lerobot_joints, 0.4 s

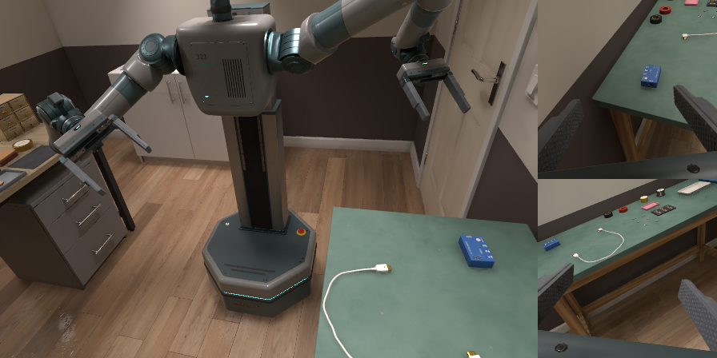R joints 41 40 -25 124 -98 62 13, 586 -84 257, 37 86 -35, 80 -49 -35, 128. L joints 139 45 78 141 -76 -108 14, 198 659 242, 78 39 -49, 45 -89 0, 111. Torso joints 679. Camera 1109 421 641, -78 -24 -58, -23 97 -8
{"right_j1.pos": 41.0, "right_j2.pos": 40.5, "right_j3.pos": -24.8, "right_j4.pos": 124.4, "right_j5.pos": -98.0, "right_j6.pos": 61.5, "right_j7.pos": 12.8, "right_grip.pos": 100, "left_j1.pos": 139.1, "left_j2.pos": 44.8, "left_j3.pos": 78.3, "left_j4.pos": 141.3, "left_j5.pos": -76.3, "left_j6.pos": -107.5, "left_j7.pos": 13.9, "left_grip.pos": 87, "t1.pos": 678.7}

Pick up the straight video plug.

{"right_j1.pos": 40.9, "right_j2.pos": 40.5, "right_j3.pos": -24.9, "right_j4.pos": 124.4, "right_j5.pos": -98.0, "right_j6.pos": 61.5, "right_j7.pos": 12.7, "right_grip.pos": 100, "left_j1.pos": 139.2, "left_j2.pos": 35.8, "left_j3.pos": 88.2, "left_j4.pos": 131.8, "left_j5.pos": -77.7, "left_j6.pos": -93.6, "left_j7.pos": 14.4, "left_grip.pos": 73, "t1.pos": 679.3}
